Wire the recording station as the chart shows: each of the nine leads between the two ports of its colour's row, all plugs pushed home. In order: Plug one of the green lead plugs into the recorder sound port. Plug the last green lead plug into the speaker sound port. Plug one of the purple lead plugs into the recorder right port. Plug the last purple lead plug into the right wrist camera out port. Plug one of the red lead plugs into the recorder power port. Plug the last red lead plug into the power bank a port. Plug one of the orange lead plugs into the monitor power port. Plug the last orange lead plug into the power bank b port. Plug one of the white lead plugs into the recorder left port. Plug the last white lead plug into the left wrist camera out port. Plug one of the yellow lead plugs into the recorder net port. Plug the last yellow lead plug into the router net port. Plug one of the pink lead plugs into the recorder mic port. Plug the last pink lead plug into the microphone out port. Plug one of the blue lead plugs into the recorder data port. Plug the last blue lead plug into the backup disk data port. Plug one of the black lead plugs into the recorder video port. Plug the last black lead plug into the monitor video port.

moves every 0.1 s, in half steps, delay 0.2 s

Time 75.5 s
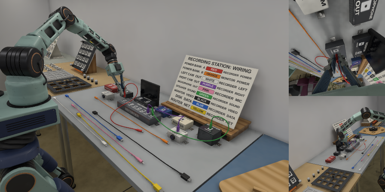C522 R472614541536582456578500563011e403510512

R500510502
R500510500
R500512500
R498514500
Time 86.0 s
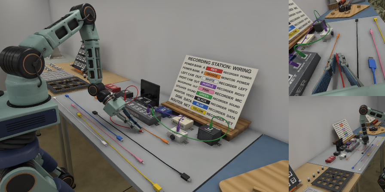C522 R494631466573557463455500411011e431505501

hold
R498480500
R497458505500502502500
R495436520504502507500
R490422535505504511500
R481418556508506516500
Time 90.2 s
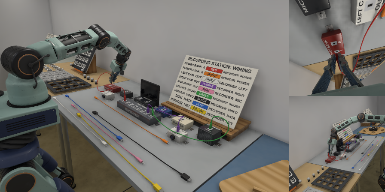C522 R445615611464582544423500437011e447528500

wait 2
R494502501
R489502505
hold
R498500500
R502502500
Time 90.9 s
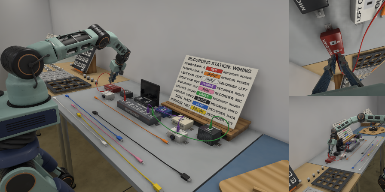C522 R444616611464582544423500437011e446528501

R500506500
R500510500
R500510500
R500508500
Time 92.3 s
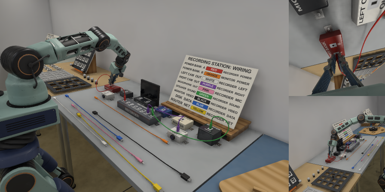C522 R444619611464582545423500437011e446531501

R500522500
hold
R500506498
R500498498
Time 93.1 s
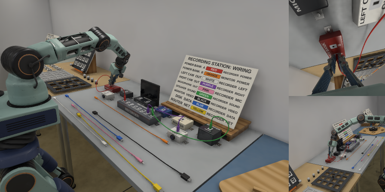C522 R444620611464582544422500437011e446531501

R500496498500500500514
R500496498500500500508
hold
hold
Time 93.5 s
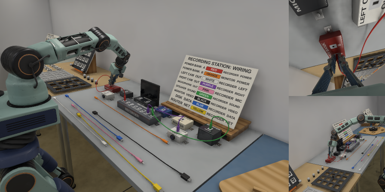C522 R444620611464582544422500437014e446531501

hold
hold
R508482492
R515464484498502500500
R517448479495512497500
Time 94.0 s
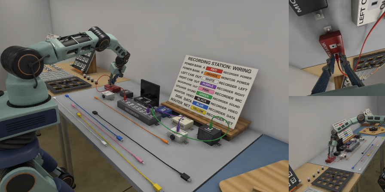C522 R444620611464582544422500437019e447530501

R514446482490524494500
R515444484484538492500
R511448487477548489500
R506450492475550492500
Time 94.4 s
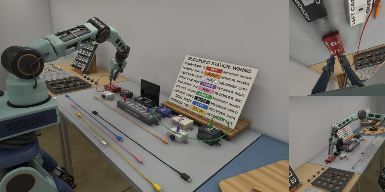C522 R448609607472585544414499448019e444513497

R503452495474552494540
R500458492472552497540
R495462487473552499540
R490470478473554500534
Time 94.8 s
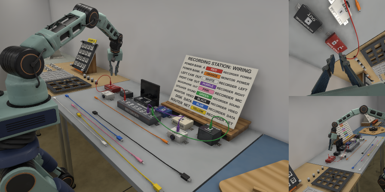C522 R449598604492594534401498485022e429504502

R487478472472554503500
R483488467473552507500
R483496465476552510500
R483498465476552512500
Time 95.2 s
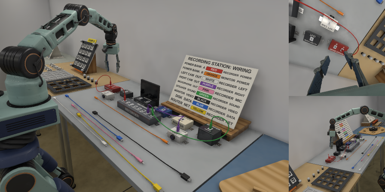C522 R447592599501599516403497526060e421507507

R483502465477552514500
R482504468480550517500
R483504467482550519500
R483506467484552520500
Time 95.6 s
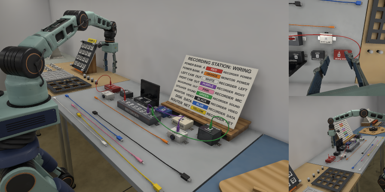C522 R444591592494600499422496562060e421513509

R483508467485552522500
R483508467487550524500
R482508469492550525500
R482506469494552526500
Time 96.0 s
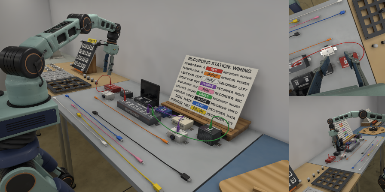C522 R440593585477597493453495588060e426513508

R484508471496550526500
R484510471498550525500
R483510471502550526500
R484512471504552526500
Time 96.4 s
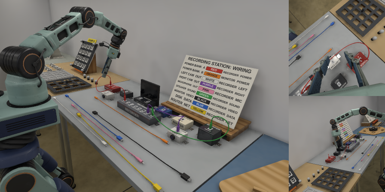C522 R436595578458591502492494599060e431503500

R487516472506550525500
R485518473510550524500
R485520473512550524500
R485524473514550523500
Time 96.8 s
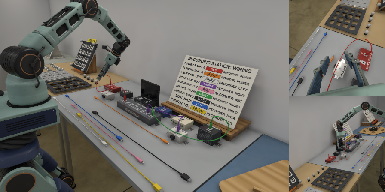C522 R433598571446580524532493595060e437492488

R487528474516550521500
R489532474519550518500e553498441
R491536471520548516500e565518440
R493542473516538513500
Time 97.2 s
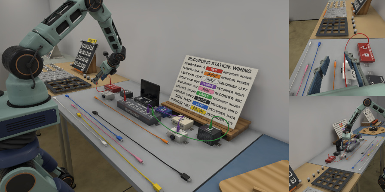C522 R430604565449567554567491574060e447488475

R495544479510526508500
R496540484505512503500
R497534488
R498522492
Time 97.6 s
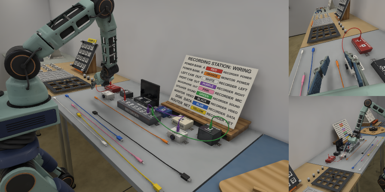C522 R427613559460558571583491554060e458496469

R497512497500500500500
hold
R500502500
hold
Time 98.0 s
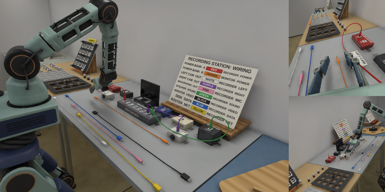C522 R427617558460557571584491554060e460498469

hold
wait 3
R497510505500500500460
R494520510
R491530513
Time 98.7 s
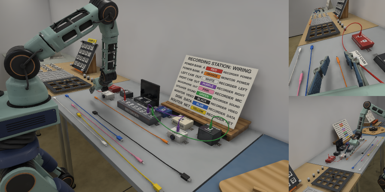C522 R427618558460557571584491554060e460499470

R491534513
R492536510
R494536508
R497528505
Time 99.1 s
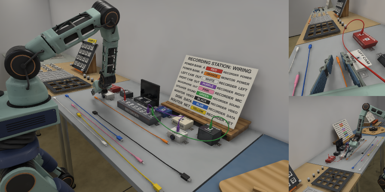C522 R425624561460557571583491554020e462506474

R499518502
R500510500
R500506500
hold
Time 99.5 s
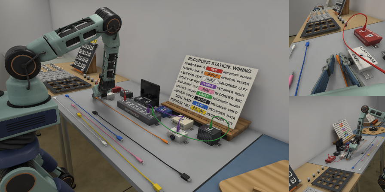C522 R424630562460557571583491554020e463510476

hold
R500500500500500500480
hold
hold
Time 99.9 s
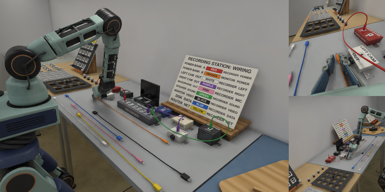C522 R424630562460557571584491554019e463511476

hold
hold
hold
hold
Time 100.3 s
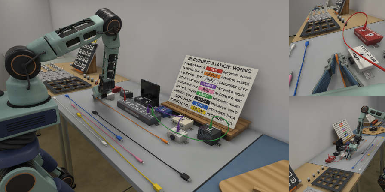C522 R424630562460557571584491554011e463511476

hold
R502478501
R504454501498500499500
R510432498488496495500
R518418498479492489500
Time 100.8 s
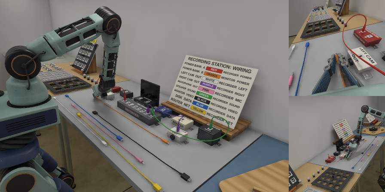C522 R425625562460558571584491554011e461506475

R530416497471490484500e393384510
R540420496466490480500e366394532
R552426495463488476500e370424533
R570430493460488473500
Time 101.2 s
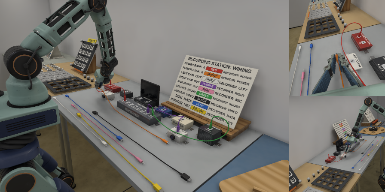C522 R432608561464575556579492561011e441483476

R582440490457488469500
R590452490456488466500
R593462491458486465500
R595466491460486463500
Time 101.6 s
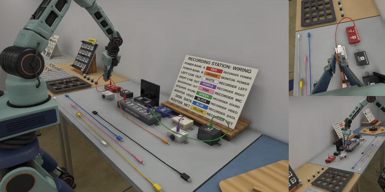C522 R449594560479593529572494569010e422477482

R597470490462486462500
R597474490464486462500
R599482492463486460500
R603486491465486459500
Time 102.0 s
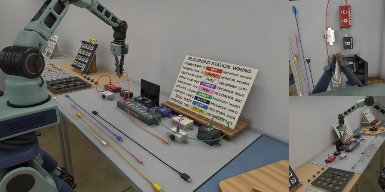C522 R470587558504600501563497578010e417485493

R599506492467486459500
R593534493471486460500
R567570496474486461500
R531600499477486465500
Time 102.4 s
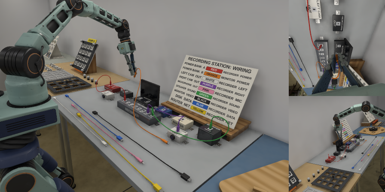C522 R492588557534592480554499584010e417500504

R506602500483490475500
R500590498
R500568498
R500546498
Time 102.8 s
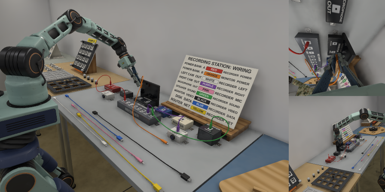C522 R496608557551581472548500588010e412516513

R498532500
R500518500
R500508500500498500500
hold
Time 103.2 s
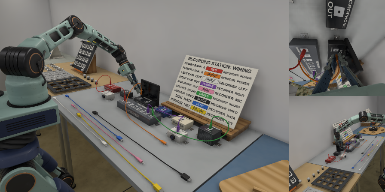C522 R496615557551582472548500588010e412520514

hold
hold
hold
hold
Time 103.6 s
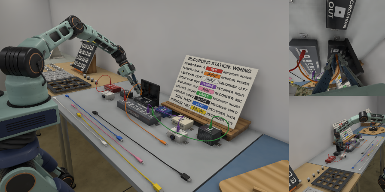C522 R496616557551582473547500588010e412520514

hold
R500508498504500499500
R500514498508500498500
R500512500
R500508500
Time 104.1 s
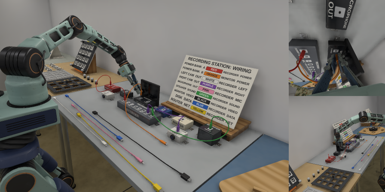C522 R496617556551582474547498588010e411519514

R500510500
R500512500
R500512500
R500512500
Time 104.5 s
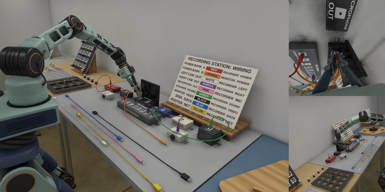C522 R495619557552582476547496588010e411520514

R500512500
hold
R500508500
hold
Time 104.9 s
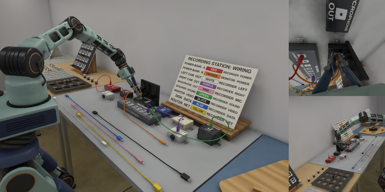C522 R495620557552582475547496588010e411521515

hold
R500512500
R500516500
R500520500
R500524500
hold
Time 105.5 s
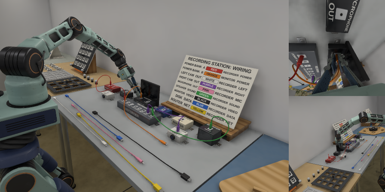C522 R495621557552582475547496588010e411522515

R500514500
R500506500
R500498500
hold
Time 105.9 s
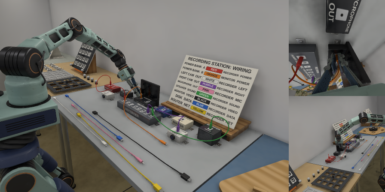C522 R495622557552581475547496588010e411522515

R500496500
hold
hold
R498498500500500500514
R498498500500500500509
